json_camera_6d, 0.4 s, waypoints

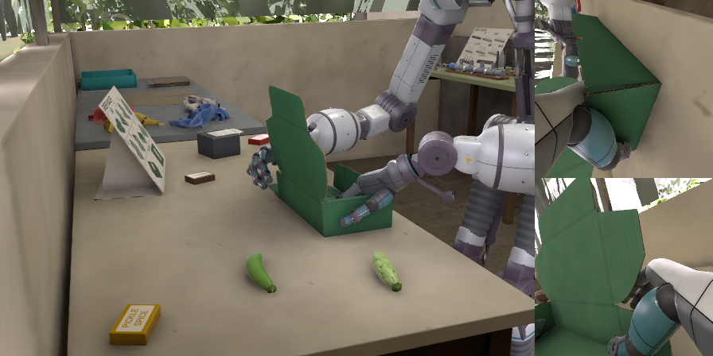R 31 13 1554, 20 74 -64, -82 -22 -53, 62, tips 21 17 153, 30 99 155, 6 99 155. L 175 95 1338, -71 67 -20, 38 14 -91, 4, tips 18 -46 151, 30 -71 153, 6 -71 153. Base. Camera 1285, -3 -96 -28
{"right": {"position": [0.031, 0.013, 1.554], "rotation": [0.534, -0.630, -0.563, -0.820, -0.225, -0.526], "gripper": 0.062, "thumb": [0.021, 0.017, 0.153], "index": [0.030, 0.099, 0.155], "middle": [0.006, 0.099, 0.155]}, "left": {"position": [0.175, 0.095, 1.338], "rotation": [0.588, 0.726, 0.358, 0.383, 0.140, -0.913], "gripper": 0.004, "thumb": [0.018, -0.046, 0.151], "index": [0.030, -0.071, 0.153], "middle": [0.006, -0.071, 0.153]}, "base": [0.000, 0.000, 0.000]}

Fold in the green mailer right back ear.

{"right": {"position": [0.034, 0.013, 1.573], "rotation": [0.393, -0.650, -0.650, -0.876, -0.048, -0.481], "gripper": 0.063, "thumb": [0.021, 0.017, 0.153], "index": [0.030, 0.099, 0.155], "middle": [0.006, 0.099, 0.154]}, "left": {"position": [0.177, 0.108, 1.341], "rotation": [0.555, 0.757, 0.344, 0.378, 0.139, -0.915], "gripper": 0.000, "thumb": [0.024, -0.065, 0.144], "index": [0.030, -0.059, 0.149], "middle": [0.006, -0.066, 0.151]}, "base": [0.000, 0.000, 0.000]}
